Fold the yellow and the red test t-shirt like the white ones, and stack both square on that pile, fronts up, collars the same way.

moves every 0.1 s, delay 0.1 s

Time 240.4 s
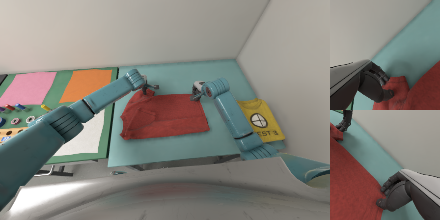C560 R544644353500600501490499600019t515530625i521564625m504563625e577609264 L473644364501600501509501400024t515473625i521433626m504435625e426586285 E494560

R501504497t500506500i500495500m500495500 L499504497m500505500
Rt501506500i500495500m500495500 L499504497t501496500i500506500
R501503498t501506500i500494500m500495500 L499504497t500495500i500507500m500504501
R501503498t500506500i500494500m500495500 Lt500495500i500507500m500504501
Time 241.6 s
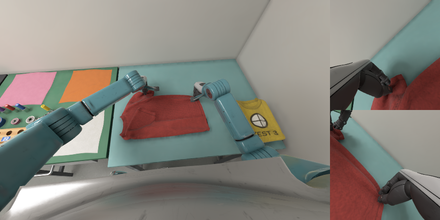C560 R544644351500600501490499600000t515538626i521552626m504552626e577609263 L473644362501600501509501400000t515464625i522449626m504450626e425587284 E494560

Lt505462481i497525487m501510493
R500503499t505544476 Lt506459477i497527485m501512493
Rt505543476
R500503500m499486492
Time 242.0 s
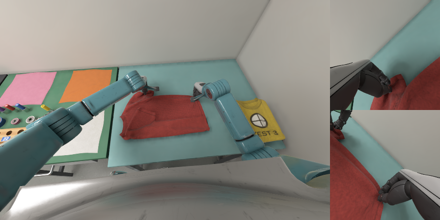C560 R544644351500600501490499600000t516540625i522553626m506551625e577609263 L473644362501600501509501400000t514462625i521449626m504451624e425587284 E494560

Ri496470484
hold
hold
L499503499
R500501500 L499500498
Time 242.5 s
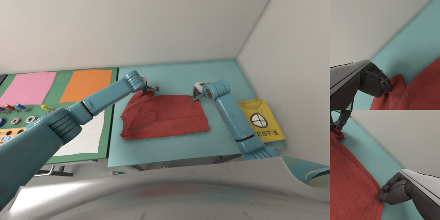C560 R544644351500600501490499600000t516540625i522553626m504549625e577609263 L473644362501600501509501400000t515462625i522449626m504451624e425587284 E494560

R500499499500501501500 L500495497500499501500
R501497499502501501500 L500488495502499501500
R501494498503500500500 L500482493503500501500
R501492496503500500500 L500479490503500501500
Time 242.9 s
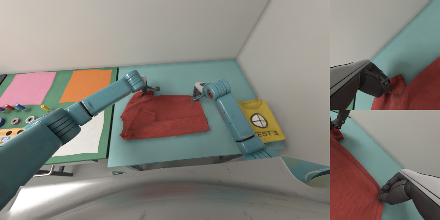C560 R544644351499600501491499600000t516540625i522553626m504548625e577609261 L473642361500600502510502401000t515462625i522449626m504451624e424587283 E494560

R501491496504500501500 L502478488504500501500
R501492495505500501500 L502479484504500501500
R501493494505500500500 L502481482505500500500
R501494494505500500500 L501483480505500500500t506460478
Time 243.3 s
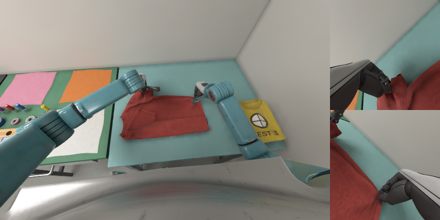C560 R544640349499600507491493599000t516540625i522553626m504548625e579610258 L473633356499600507510507401000t515462625i522449626m504451624e419587282 E494560

R502495493506500500500 L501485479505500501500e488502493
R502496492506500501500 L502487477506500501500e489502493
R501496491506500501500 L502489476506500501500
R500497491506500501500 L503491474505500501500
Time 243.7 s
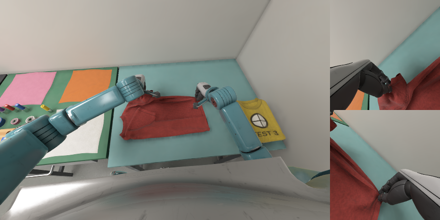C560 R545638347498599515491485598000t516540625i522553627m504548625e581611252 L474626347498599516510516402000t515462625i522449626m504451624e414588278 E494560

R500498490506500500500 L502492474505500501500
R501499491506500500500 L503495474506500500500
R501499491506500501500 L502499474506500500500
R501501491506500501500 L502504474505500501500
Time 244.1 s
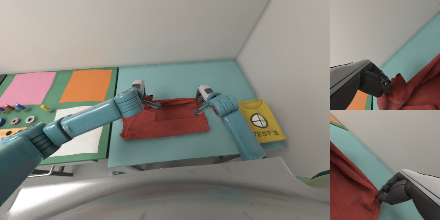C560 R545637343498597524491476597000t516540625i522553627m504548625e582611245 L475623337497597524510524403000t515462625i522449626m504451624e411591273 E494560

R501503491505500500500 L503509475505500501500e497508488
R501504491505500500500 L503513476505500501500
R501503492505500501500 L502514477505500501500
R501504492505500501500 L502515478504500501500
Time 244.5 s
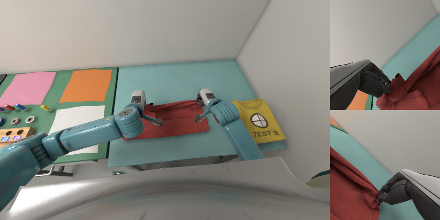C560 R545637340497595531491469595000t516540625i522553627m504548625e582611238 L476626327497595531509532406000t515462625i522449626m504451624e409594268 E494560

R500504492504500500500 L503516478504500500500
R500505493504500500500 L502517479504500500500
R501505493504500500500 L502518480503500501500
R501506494503500500500 L501517482503500501500e500505489
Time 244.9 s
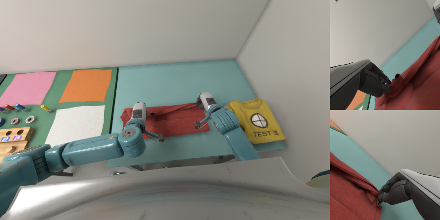C560 R546639337496593537491462592000t516540625i522554627m504548625e582611231 L477632318496593537509538408000t515462625i522449626m504451624e409599261 E494560

R501505495502500500500 L502516485503500500500
R500504496502500501500 L501513489502500500500
R500503497 L501510492
R500501499501500500500 L501505495
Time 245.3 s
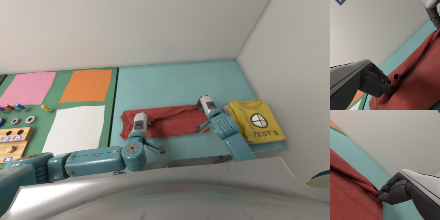C560 R546641335496591541492459591000t516540625i522554627m504548625e581611227 L477638312495591541509541409000t515462625i522449626m504451624e409601256 E494560

hold
hold
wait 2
Rt504537480i497474486m501492494 L499500501501500500500t505464482i497524488m501508495
R501499500t501517492i498492496m500504499 L499500502502500500500t502484493i499505497m500496499
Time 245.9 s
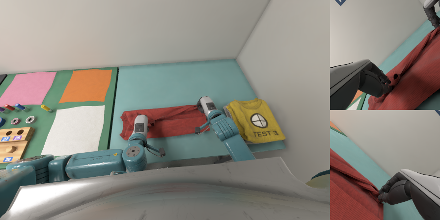C560 R546641334496591542492458590000t516540625i522554627m504548625e581611226 L478640310495591541509541409000t515462625i522449626m504451624e409602255 E494560

Rt499491499i499510499m500514500 Lt501507499i500487500m500483501
Rt499481500i500518500m499517501 Lt500516500i499485499m500479501
Rt499478500i500518499m499519501 Lt501520501i499480499m501481501
Rt500486500i500511499 Lt500513501i500487500m500491501
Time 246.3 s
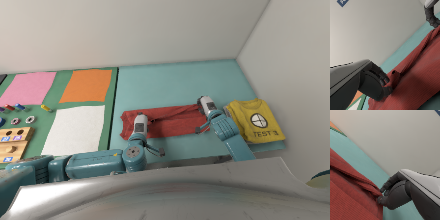C560 R546641334496591542492458590019t515530625i521566626m504563625e581610226 L477640311495590543509543410020t515470624i521437625m504433625e409602255 E494560

R500500499499500500500t500495500i500503499m500506500 L500500499498501499500t500505500i500494500m500498500
R500500498496500499500i500499500m500501500 L500500498495501499500
R500500496493500499500t500501500 L500500497492500499500t500499500i500501500
R500500495491500499500 L501500496489500499500
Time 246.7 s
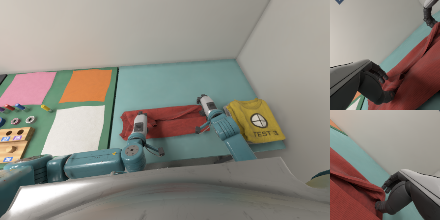C560 R546641334497592538491462592035t515521624i521572625m504572625e582610227 L477640310497592538508538408035t515478624i521428625m504428625e409601255 E494560

R500500493489500499500 L501500495487500499500
R500500492488500499500 L501500494486500499500
R501501492487500499500 L500501494485500499500t500501500e500497508
R501501491486500499500 L500501494485500498500e500496509
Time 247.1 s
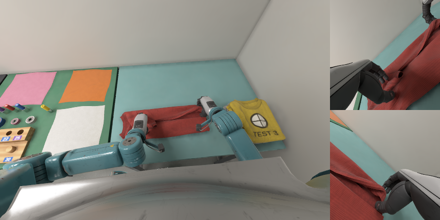C560 R546641330498597523491476597034t515522624i521571625m504572625e584610231 L478640307498598521509521403033t515477624i521429625m504429625e409601257 E494560

R501501491486500499500 L500500494485500498500
R501501489486500498500 L499500493485500499500
R502501487486500498500 L499500492485500499500
R502500485486500499500 L499500491485500499500
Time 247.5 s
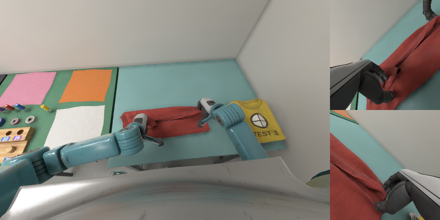C560 R547641325500600504491496600034t515522624i521571625m504572625e584611237 L478640304500600499509499400034t515478624i521429625m504429625e409599260 E494560

R502499482487500499500 L500499489486500499500
R502497480489500499500 L500497487488500499500
R502490483 L501491488493500499500
R502482489 L501484492
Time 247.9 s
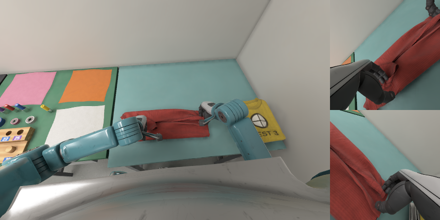C560 R548640317501599487491513599034t515522624i521571625m504572625e585611239 L477639298502598481509481402034t515478624i521429625m504429625e410599261 E494560

R503477495500498500500 L501479497500501500500
R503477499500496500500 L502477502502503500500e500493511
R504478500502493501500 L503476505503506500500
R505480500503490502500 L504477507504509499500
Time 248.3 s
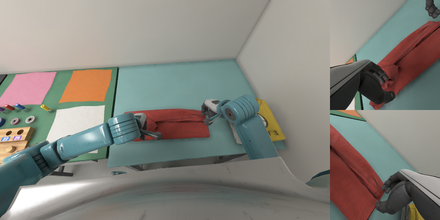C560 R549632315502599487487513598034t515522624i521571625m504572625e586610241 L478631297502598482506482402034t515478624i521429625m504429625e410598263 E494560

R504484501503488502500 L505480509505510499500
R504487501503489501500 L505484510505509499500
R503491501502491501500 L504488508504508499500
R502494501502493501500 L502492506503506499500
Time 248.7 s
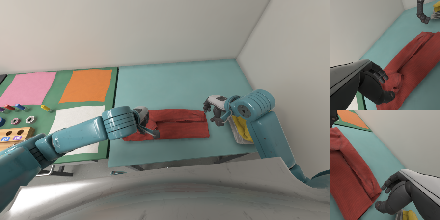C560 R551625315501600492472508596034t515522624i521571625m504572625e592608242 L480623301501599488493488401034t515478624i521429625m504429625e409595268 E494560

R501497501 L501496504
hold
hold
hold
R500500499500497500500t500498500i500502500m500502500 L504500501501502500500t500502500i500498500m500498500
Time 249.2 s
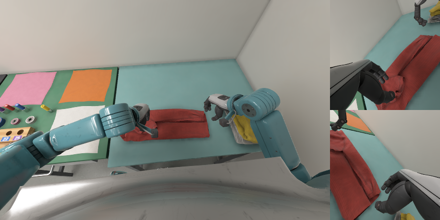C560 R551624315501600493467507594034t515522624i521571625m504572625e594607242 L481621303501599490489490401034t515478624i521429625m504429625e409593269 E494560

R500500497501494500500 L508500504502505500500
R501500495501491501500 L514500507502509500500
R501501494501488501500 L518500509503511500500
R501501493502485501500 L522500510503513500500
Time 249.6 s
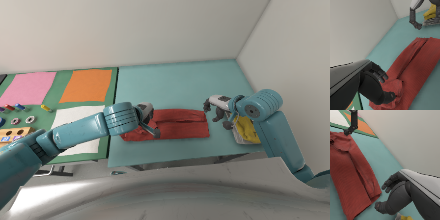C560 R551624314501600494458505591038t515520624i521573625m504573625e597606241 L485621305500600492480492402038t515480624i521427625m504427625e410593270 E494560

R500502492502484501500 L524501511504514499500
R500502492502483501500 L526501511503515499500
R500502493502483501500 L527501511503516499500e512494514
R500503492502483501500 L528501512503516499500e513493515
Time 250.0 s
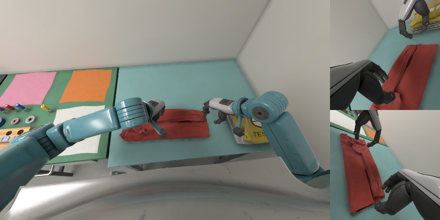C560 R551625311501600498438502578038t515520624i521573625m504574625e603602239 L495622310499600497460497408038t515480624i521427625m504427625e415592275 E494560

R500503492501483501500 L529502511502516500500e515493514
R500503492501483501500 L530501511502516499500
R500504493500483500500 L531501511501516499500
R499504493500483500500 L531503511500516499500
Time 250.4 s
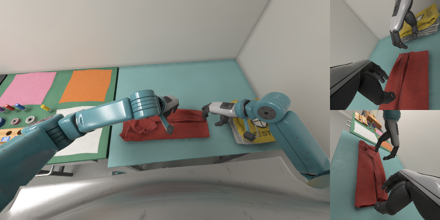C560 R551626308500600500421500561038t515520624i521573625m504574625e609597238 L507622314500600500440500420038t515480624i521427625m504427625e421589281 E494560

R499503493500484500500 L530504510500516500500
R499502495500490501500 L519502506501510500500
L507500502
hold
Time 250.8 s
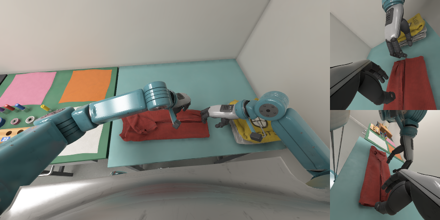C560 R551627306499600500411500545038t515520624i521573625m504574625e612594240 L517623317499600500427500432038t515480624i521427625m504427625e429586285 E494560

hold
hold
R499503497500493499500 L514503505499507499500
R497505494500487499500 L528507509499514499500
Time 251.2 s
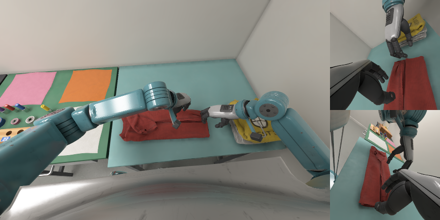C560 R551627306499600500411500545038t515520624i521573625m504574625e612594240 L517624318500600500426500432038t515480624i521427625m504427625e429587285 E494560

R497507493500484499500 L535509511500517500500
R496508493500484500500 L535511510500517500500
R494509493500484500500 L535513508500517500500e531487510
R493511495500484500500 L534516506500516499500e531482511
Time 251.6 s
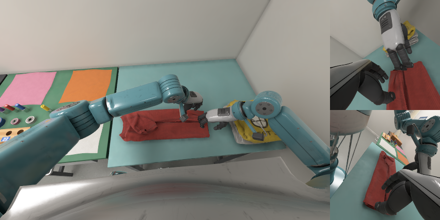C560 R549630303501600500403501524038t515520624i521573625m504574625e614593243 L532628322500600499412500452038t515480624i521427625m504427625e439583289 E494560

R494516497500487500500 L528520504500513499500e527482509
R494519499500491500500 L520523503500510499500e524490503
R495518499500494500500 L512521502501506500500e518499498
R496514499500496500500 L508516501501503500500
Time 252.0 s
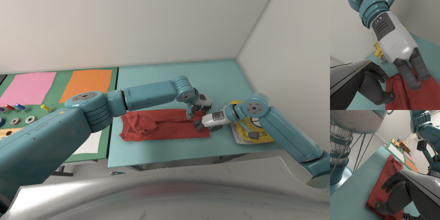C560 R546637301501600500400501507038t515520624i521573625m504574625e612594246 L542636324500600499405500468038t515480624i521427625m504427625e452577292 E494560

R498508500 L504510500
hold
R500500500
hold
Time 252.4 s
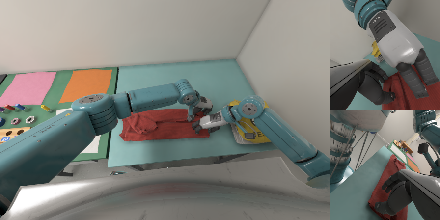C560 R546640301501600500400501504038t515520624i521573625m504574625e611595246 L544640324500600500405500470038t515480624i521427625m504427625e455578291 E494560

hold
R500502500 L499502500
R499506499 L499506499
R497509499 L498510499
R497510498 L498511499
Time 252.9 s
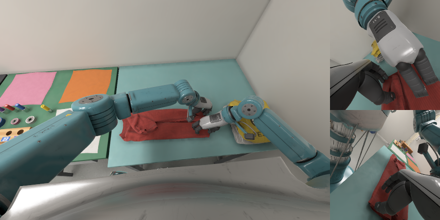C560 R546641301501600500400501504038t515520624i521573625m504574625e611595246 L543641324500600500405500470038t515480624i521427625m504427625e455579290 E494560

R497508499 L499509499
R499506499 L499507499
R500504500 L499505499
L499505500
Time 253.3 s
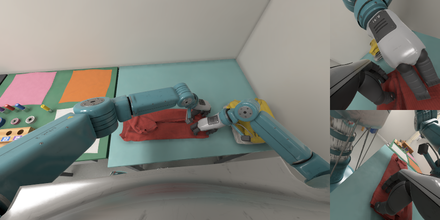C560 R544644301501600500400501504038t515520624i521573625m504573625e610597246 L543644323501600500405501470038t515480624i521427625m504427625e455580290 E494560

hold
Rm500500501
Ri500501500
Li501500501
Lm500499501
Ri500502501m501501501 Lt501499500
hold
Rt500503500i500499500m500498500 Lt500497500i500504500m500502500
R499503500t500505500i500495500m500495500 L498504499t500495500i500506500m500505500
R498503500i500494500m500495500 L497504499i500506500m500505500
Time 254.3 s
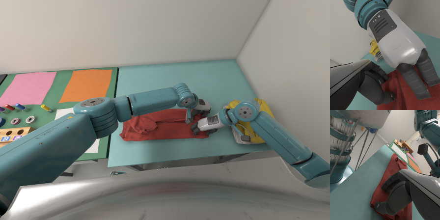C560 R544644301501600500400501504036t515521624i521572625m504572625e610597246 L543644324501600500405501470036t515479624i521429626m504428625e455580290 E494560

R497503499t500505500m500495500 L496504500t500495500i500507500m500505500
R497503499t500504500i500495500m500495500 L495504500t500495500i500507500m500505500
R497502499t500504500i500494500m500495500 L495504500i500507499m500505500
R496503499t500504500i500495500m500495500 L495504500t500495500i500507499m500505500
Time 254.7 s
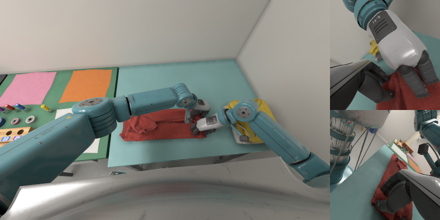C560 R543644301501600500400501504025t515525624i521565625m504565625e609597246 L542644323501600500405501470024t515474624i521436626m504435625e454580290 E494560

R496503499t500505500i500494500m500495500 L495504500t500495500i500507500m500505500
R497503499t500505500i500495500m500495500 L496504500t500495500m500505500
R497503499t501505500i500495500m500495500 L496504500t500495500i500505500m500505500
R496503500t501505500i500494500m500495500 L495504500t499494499i500507499m500505500
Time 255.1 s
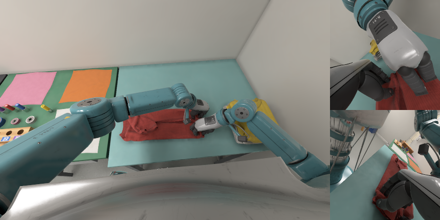C560 R541644301501600500400501504015t514529625i521559626m504559625e608598246 L541644323501600500405501470013t516470625i521442626m504441625e453581290 E494560

R496503500t501506500i500494500m500495500 L495505500t499494499i500507499m500505500
R497503499t500507500i500494500m500495500 L495505500t499494500i500507499m500505500
R498503499t500502499i500494499m500495500 L496504500t500497500i499501499m500505500
Ri500493498m500495500 Lt500499499m500506499
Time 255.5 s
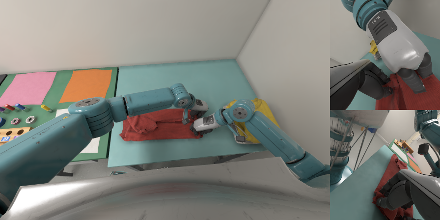C560 R540644301501600500400501504008t514531626i521553626m504554625e607598247 L540644323501600500405501470006t515467625i522446626m504445626e452581290 E494560

Rt501502499m500495500 L497505501m500506499
Rt501505499i500498499m500499499 Lt500499499m500506499
Rt502520495i499490496m500496497 Lt500490498i500505499m500502499
Rt504534487i498481491m501492495 Lt502475492i499514494m501506496
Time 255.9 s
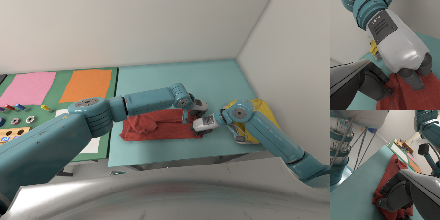C560 R540644301501600500400501504006t514529625i521550625m504550625e607599247 L540644323501600500405501470006t516469625i521446625m504450626e451581290 E494560

Rt506543479i497474486m501488493 Lt504463483i498522489m501510493
Rm501487493 Lt505460479i498525486m501513492
hold
Ri497473485m501486492
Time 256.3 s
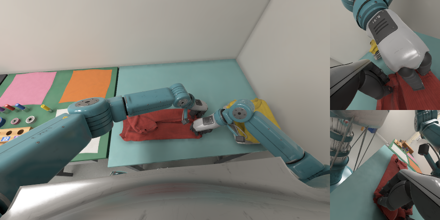C560 R540644301501600500400501504002t513533624i521549625m504551625e607599247 L540644323501600500405501470002t516465624i521447625m504449625e451581290 E494560

Rt507541479 Lm500514493
R500502500 L499503500
R499498500m500485492 L498499500500501500500
R498492500500500499500m500485492 L496494500500501499500t505461479i497526486
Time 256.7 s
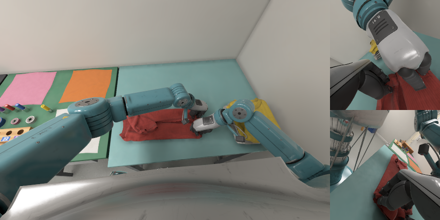C560 R540644301501600500400501505002t514533624i521549625m505551625e607599247 L540644323501600500405501470002t516465624i521447625m505449625e451581290 E494560

R495485500500500498500 L493486501500500498500
R492479500500500498500 L491479501500500498500
R488475500500500497500t507542479 L488474500500500497500m501515492
R486473500500500497500 L486473500500500496500t504460479
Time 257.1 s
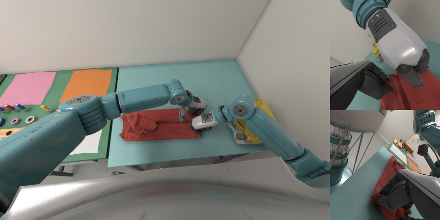C560 R537637300504600500400504505002t513533624i521549625m504551626e607598249 L537637323503600500405503470001t516465624i522447625m504449626e447580291 E494560

R483473499500500496500i496473485 L483474500500500496500
R481475499500500496500 L481475500500500496500
R480476499500500496500m501484491 L479476500500500496500i497527486
R478478500500500497500t507543478 L478478499500500497500
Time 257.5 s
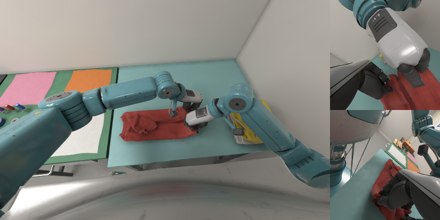C560 R530626300509600501401509505002t513533625i521548625m504551626e602600258 L530626323509600501405509470001t516465624i522447626m503450626e436577292 E494560

R476479499500499497500 L477480499500500496500
R475481499500500496500i496474485 L475481500500500496500t505459479
R474482499500500496500e474498531 L474482500500500496500e470491497
R473483500500500496500e479490536 L473483500500500496500i497527485
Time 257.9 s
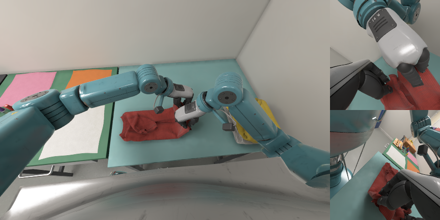C560 R521617300514599501401514505001t513533625i521548625m504551626e592601269 L520618323515599501406514470001t516465624i521447626m503450626e424575292 E494560

R472485500500500496500e482485538 L472485500500500496500i497528485m502516491
R471487499500500496500e480483536 L471488500500500496500
R470492499500500496500e476486530 L470492500500500496500m502516491
R469497499501500496500e474487526 L470497499500500496500
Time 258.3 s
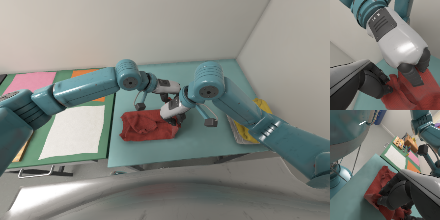C560 R509611300521598501402521505001t513533625i521548625m504550626e583596284 L508612323520598502407520470001t516465625i522447626m505449626e411572289 E494560

R469504499501500496500e473492518 L470504499500500496500
R470509499500499496500 L470510500500500495500
R472513499500499496500 L471514500501501495500
R473515499501500496500e476497507 L472516500501500496500t505459478
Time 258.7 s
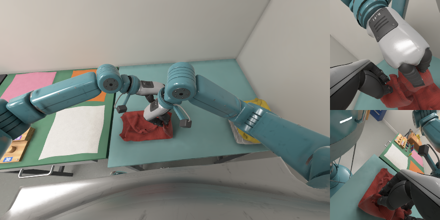C560 R497613299527596502404527504001t513532625i521548625m504550626e571593292 L496614322527596502408526470001t516465625i522447626m504449626e400572281 E494560

R473517499501500496500e480490512 L473517500500500496500
R473518499500500496500e480485514 L473518500500500495500
R474518500500500496500e478490508 L474519500500500495500
R474518499500500497500e475497501 L474519500500500496500
